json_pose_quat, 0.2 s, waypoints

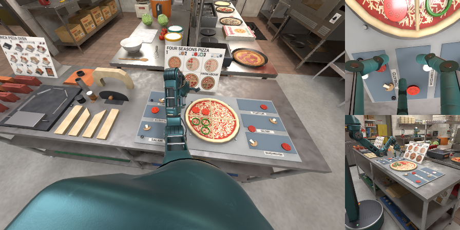R 564 175 101, 0 0 -100, -94 35 0, 61, tips 0 -39 153, 34 19 152, -33 19 153. Base. Head 23 55. Camera 97 29 650, 53 22 -82, 39 -92 0
{"arm": {"position": [0.564, 0.175, 0.101], "rotation": [0.001, 0.571, -0.821, 0.001], "gripper": 0.061, "thumb": [0.000, -0.039, 0.153], "index": [0.034, 0.019, 0.152], "middle": [-0.033, 0.019, 0.153]}, "base": [0.000, 0.000, 0.000], "head": [0.402, 0.959]}

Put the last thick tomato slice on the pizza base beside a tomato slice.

{"arm": {"position": [0.563, 0.174, 0.101], "rotation": [0.000, 0.571, -0.821, 0.000]}, "base": [0.000, 0.000, 0.091]}
